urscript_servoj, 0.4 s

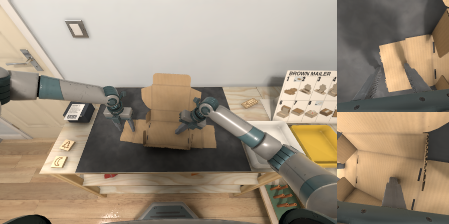R joints 33 30 -51 102 59 -76 57, 543 -61 16, 6 47 -88, -9 -88 -47, 0. L joints 85 37 -123 98 82 -53 57, 568 224 15, -1 -6 -100, -13 -99 6, 65. Torso joints 804. Base. Head -1 52. Camera 127 -1 720, 62 -1 -78, -2 -100 0
servoj([0.5813, 0.5172, -0.8887, 1.7857, 1.0364, -1.3315, 0.9908]) # right
rq_move(255) # right
servoj([1.4846, 0.6468, -2.1396, 1.7116, 1.4278, -0.9184, 0.9909]) # left
rq_move(125) # left
set_torso([0.804])
set_base([0.000, 0.000, 0.0000])
set_head([-0.0198, 0.9016])

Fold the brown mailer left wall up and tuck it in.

servoj([0.5757, 0.5108, -0.8960, 1.7670, 1.0274, -1.3235, 0.9833]) # right
servoj([1.4749, 0.6329, -2.1308, 1.7105, 1.4302, -0.9114, 0.9986]) # left
rq_move(127) # left
set_torso([0.802])
set_base([0.000, 0.000, -0.0006])
